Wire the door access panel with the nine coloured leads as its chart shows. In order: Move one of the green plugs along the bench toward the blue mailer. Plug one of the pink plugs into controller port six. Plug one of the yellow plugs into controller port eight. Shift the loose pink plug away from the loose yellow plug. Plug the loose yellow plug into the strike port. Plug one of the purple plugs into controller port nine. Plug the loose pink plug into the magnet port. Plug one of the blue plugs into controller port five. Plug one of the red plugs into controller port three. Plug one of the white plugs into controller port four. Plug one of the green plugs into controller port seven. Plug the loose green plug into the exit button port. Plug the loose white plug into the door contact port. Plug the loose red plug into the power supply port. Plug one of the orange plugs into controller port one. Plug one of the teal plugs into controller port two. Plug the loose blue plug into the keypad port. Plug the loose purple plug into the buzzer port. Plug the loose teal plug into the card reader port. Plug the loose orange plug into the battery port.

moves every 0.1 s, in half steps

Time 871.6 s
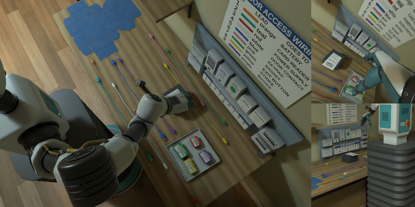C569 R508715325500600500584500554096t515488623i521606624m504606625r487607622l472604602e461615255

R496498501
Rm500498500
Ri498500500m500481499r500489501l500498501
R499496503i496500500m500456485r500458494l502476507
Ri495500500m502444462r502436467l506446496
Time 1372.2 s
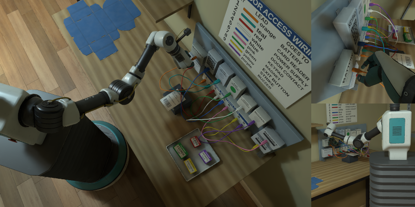C569 R533761407539580545543528414011t515528625i515565625m506544572r490540566l479539560e448740354

R472474483500498500500t500499500i500501500m500500502
R456464476501496497500
R441458474500490494500t500496500i499504500
R425458473499480485500
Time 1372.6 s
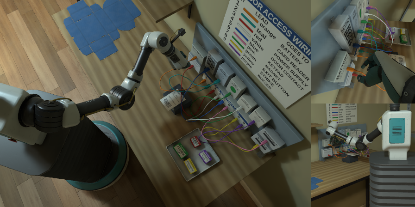C569 R525755403539579547546527415013t515527625i515567625m506543574r490540566l479539560e448746347

R413458474500470478500i500503500
R400460474503462473500i500501500
R396460476506458470500
R400466479506460472500
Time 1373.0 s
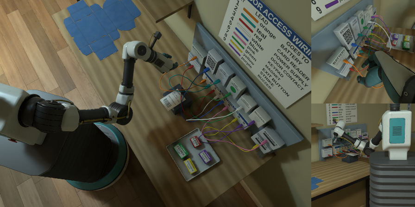C569 R507748399540572557568518429017t515525625i515569625m506544574r490540566l479539560e444758331

R412470483508466476500
R428476487508472482500
R445480491508478486500
R461486494505486492500
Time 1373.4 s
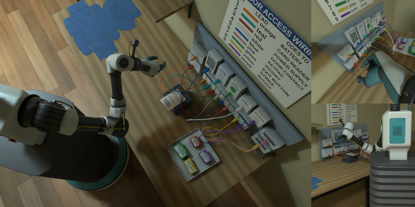C569 R492743396536563569583511446017t515525625i515569625m506544574r490540566l479539560e439764319

R475490497502492495500
R487494499501494497500
hold
hold
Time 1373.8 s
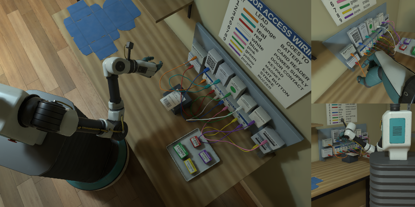C569 R489742395535561571586510450017t515525625i515569625m506544574r490540566l479539560e439764316

hold
R496496501
hold
hold
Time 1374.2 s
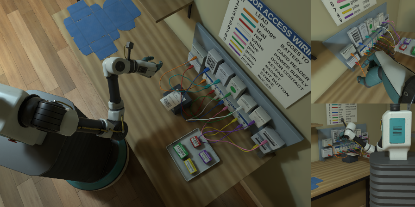C569 R489742395535561571586510450017t515525625i515569625m506544574r490540566l479539560e438765317

hold
hold
hold
hold
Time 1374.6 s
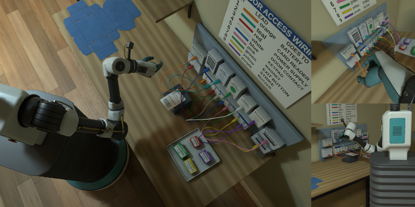C569 R489742395535561571586510450017t515525625i515569625m506544574r490540566l479539560e438765317

hold
hold
hold
hold
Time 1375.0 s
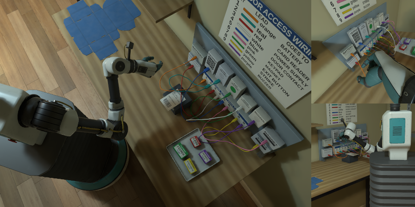C569 R489742395535561571586510450017t515525625i515569625m506544574r490540566l479539560e438765317

done
